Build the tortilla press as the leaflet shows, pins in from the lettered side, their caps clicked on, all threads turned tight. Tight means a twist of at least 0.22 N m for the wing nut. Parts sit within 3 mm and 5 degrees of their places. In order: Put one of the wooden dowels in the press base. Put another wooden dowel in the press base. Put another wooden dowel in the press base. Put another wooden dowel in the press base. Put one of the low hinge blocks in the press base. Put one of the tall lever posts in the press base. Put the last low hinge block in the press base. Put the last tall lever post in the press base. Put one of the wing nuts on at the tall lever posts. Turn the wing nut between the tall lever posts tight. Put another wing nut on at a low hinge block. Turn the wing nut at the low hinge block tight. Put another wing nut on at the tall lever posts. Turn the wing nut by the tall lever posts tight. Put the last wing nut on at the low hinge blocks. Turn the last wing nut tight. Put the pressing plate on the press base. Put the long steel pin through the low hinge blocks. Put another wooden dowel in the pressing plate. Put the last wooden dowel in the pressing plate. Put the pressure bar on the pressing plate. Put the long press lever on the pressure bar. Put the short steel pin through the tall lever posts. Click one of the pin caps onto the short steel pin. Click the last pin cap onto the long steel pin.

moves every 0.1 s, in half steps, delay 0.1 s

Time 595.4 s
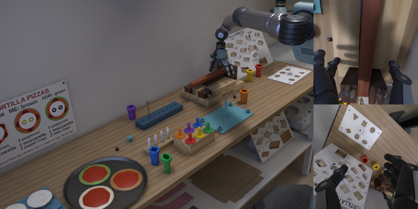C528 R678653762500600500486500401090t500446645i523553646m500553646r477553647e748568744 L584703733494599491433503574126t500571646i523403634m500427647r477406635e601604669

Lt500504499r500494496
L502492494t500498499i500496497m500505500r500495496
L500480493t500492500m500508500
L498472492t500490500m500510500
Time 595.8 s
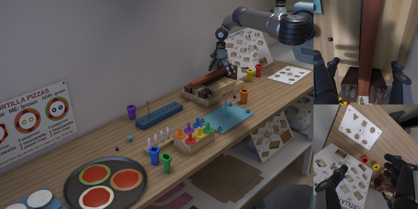C528 R678653762500600500486500401090t500446645i523553646m500553646r477553647e748568744 L584702733494599491433502574123t500571646i523398630m500431647r477398630e600603669

L495472489t500490500m500510500
L491476484t500491499m500510500
L486478478499500502500t500493499m500511500
L471480468500502507500t500494499m500511500
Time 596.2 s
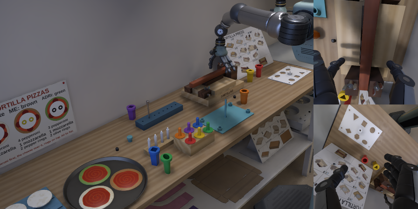C528 R678653762500600500486500401090t500446645i523553646m500553646r477553647e748568744 L581696730492599491434502575096t500559645i523397629m500446647r477398629e596598667

L452484450501502513500t500494500m500511500
L436488435499504516500t500493500m500511500
L427494426497504519500t500492500m500511500
L423496424495504521500t500491500m500512500
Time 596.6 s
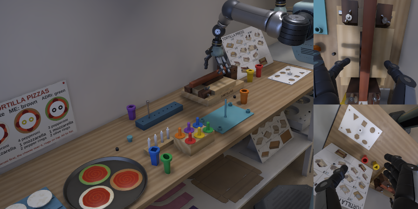C528 R678653762500600500486500401090t500446645i523553646m500553646r477553647e748568744 L569694719481598491436495576079t500553645i523397629m500457647r477398629e583591658

L423500424494504523500t500491500m500512500
L422502426493504522500t500491500m500512500
L422504426493506522500t500491500m500512500
L421506425490506522500t500491500m500512500
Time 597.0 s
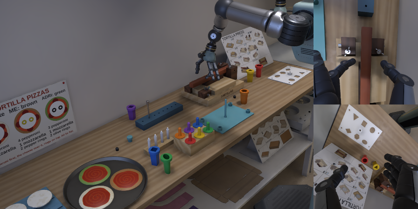C528 R678653762500600500486500401090t500446645i523553646m500553646r477553647e748568744 L549695701463592487441488580052t500543645i523397629m500473647r477398629e575587650

L423508424488504521500t500491500m500506500e483498482
L422508426488504521500t500490500m500505500e480508479
L422508426487506523500t500489500e477518477
L422510426485506522500t500488500e471532471
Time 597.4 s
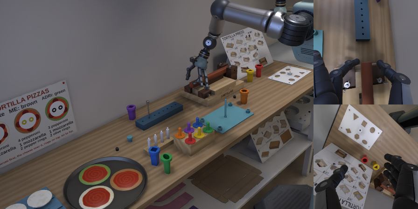C528 R678653762500600500486500401090t500446645i523553646m500553646r477553647e748568744 L531697685448583480447486583035t500532645i523397629m500479647r477398629e569588644

L422510426485506522500e474536475
L421510425483504522500t500493498i500501501m500511496r500502502
L422510426481504521500t500498500i500500499m500501500r500499500
L421510427481506521500t500496500e485536480
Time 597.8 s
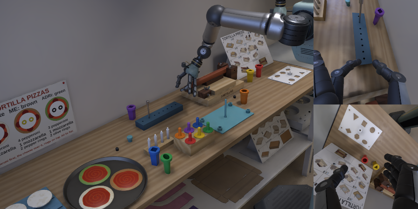C528 R678653762500600500486500401090t500446645i523553646m500553646r477553647e748568744 L516699671437573473451489586022t500525645i523398630m500485645r477398630e565594639

L423512428481506521500t500494499i500501500m500504499r500501500e479552474
L422514426479504520500t500497500i500498498m500497500r500500499e482558473
L421514427479504520500t500499500i500498498r500498498e487558477
L423516428480504518500i500498498e485564468
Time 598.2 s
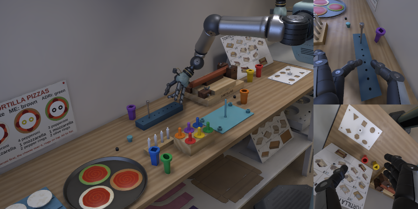C528 R678653762500600500486500401090t500446645i523553646m500553646r477553647e748568744 L498702656426558466455496589022t500521645i523402633m500482646r477401632e560605633

L423518431484504513500m500498501e481560453
L435520442492502509500i500495495e484552456
L455518460497500505500e491536467
L476514479e496528481
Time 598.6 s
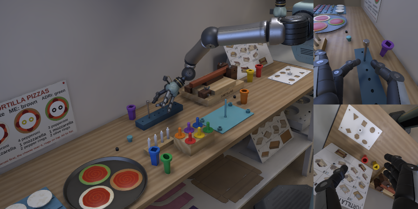C528 R678653762500600500486500401090t500446645i523553646m500553646r477553647e749568744 L484706644422550462457501590024t500521645i523403634m500480647r477399631e557616624

L488506492e500518490
L498504496e501512496
Le501508498
L501500498
